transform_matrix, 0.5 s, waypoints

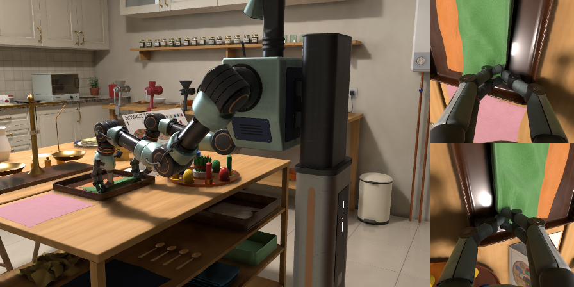R 687 -100 798, 31 12 -94, 95 -1 32, 0, tips 0 -5 144, 12 5 146, -12 4 143. L 687 97 797, 32 -12 -94, -95 0 -32, 0, tips 0 7 146, 12 -7 147, -12 -6 146. Base. Camera -455 1127 1226, 52 -83 -18, -85 -53 0
right matrix: -0.033 0.949 0.314 0.687 0.993 -0.005 0.120 -0.100 0.116 0.315 -0.942 0.798; gripper: 0.000; thumb: 0.000 -0.005 0.144; index: 0.012 0.005 0.146; middle: -0.012 0.004 0.143
left matrix: -0.035 -0.948 0.317 0.687 -0.993 -0.002 -0.117 0.097 0.112 -0.319 -0.941 0.797; gripper: 0.000; thumb: 0.000 0.007 0.146; index: 0.012 -0.007 0.147; middle: -0.012 -0.006 0.146
base: 0.000 0.000 0.000

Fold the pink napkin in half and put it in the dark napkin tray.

right matrix: -0.040 0.951 0.306 0.684 0.993 0.004 0.116 -0.101 0.109 0.308 -0.945 0.801; gripper: 0.031; thumb: 0.000 -0.024 0.146; index: 0.012 0.024 0.146; middle: -0.012 0.023 0.147
left matrix: -0.040 -0.950 0.308 0.684 -0.992 0.001 -0.123 0.099 0.117 -0.311 -0.943 0.801; gripper: 0.031; thumb: 0.000 0.025 0.146; index: 0.012 -0.023 0.147; middle: -0.012 -0.023 0.147
